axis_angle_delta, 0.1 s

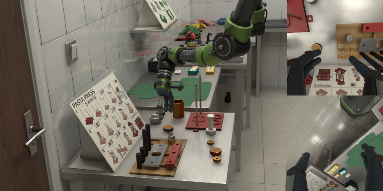R 57 -681 1146, 1 0 -100, 70 71 1, 126, tips 0 -75 146, 12 74 147, -12 74 147. L 453 -10 904, 1 0 -100, 19 98 1, 70, tips 0 44 146, 12 -43 146, -12 -43 146. Base. Camera 195 1563 1522, 20 -93 -32, -98 -19 -7

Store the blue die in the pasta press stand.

right position: 0.6 0.1 0.0; rotation: -0.07 0.97 0.24 0.2; middle: 0.0 0.0 0.0
left position: 0.5 0.1 -0.2; rotation: -0.17 0.97 0.20 0.3; gripper: 7.0; thumb: 0.0 0.0 0.0; index: 0.0 0.0 0.0; middle: 0.0 0.0 0.0
base: 3.2 0.7 -2.4
